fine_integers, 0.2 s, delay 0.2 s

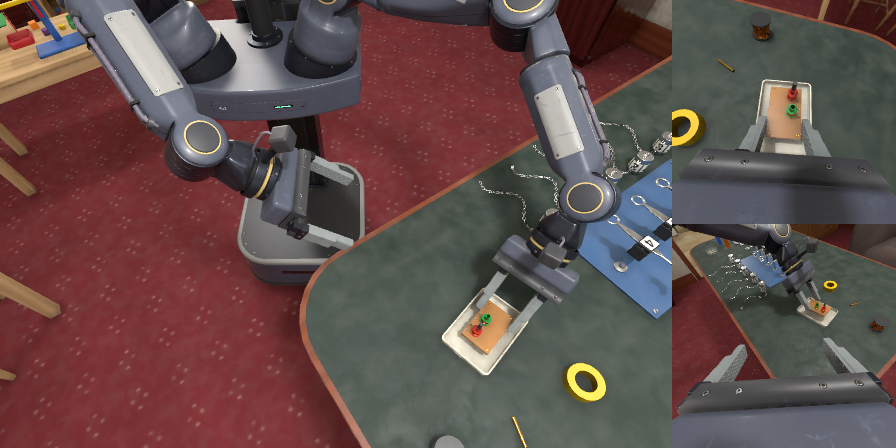R 521 206 197, -1 80 -60, 100 0 -1, 110. L 625 458 39, 48 -45 -75, -69 -73 0, 49. Camera 858 237 660, -55 -7 -83, -3 100 -7
52107,20632,19699,-16684,-16584,-8179,10957,62549,45838,3917,25288,-10114,9484,4875

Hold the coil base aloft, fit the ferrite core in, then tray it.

52120,20649,19681,-16664,-16583,-8202,10957,62555,45966,2162,25209,-10059,9547,3933
